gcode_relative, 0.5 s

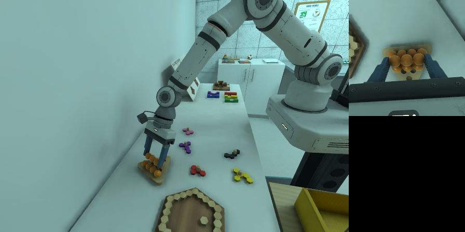R 677 293 69, 26 36 -89, 80 -60 0, 70. Camera 526 703 476, 14 -86 -49, -99 -13 -5

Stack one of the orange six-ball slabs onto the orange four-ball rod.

G91 G1 X3.3 Y4.3 Z-13.6 A0.0 B0.0 C0.0 S60.5
